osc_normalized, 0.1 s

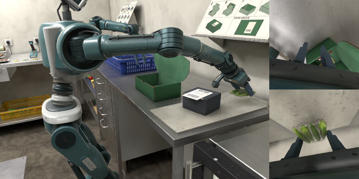R 728 -360 65, 66 -4 -75, 6 100 0, 67. L 449 170 137, 16 -17 -97, 67 -70 23, 35. Base. Camera -61 -1003 402, 34 88 -33, 92 -38 -4

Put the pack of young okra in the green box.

[-0.137, 0.040, 0.074, -0.002, 0.040, 0.014, -0.18, 0.000, 0.000, 0.000, 0.000, 0.000, 0.000, 0.36, 0.002, -0.001, 0.000]
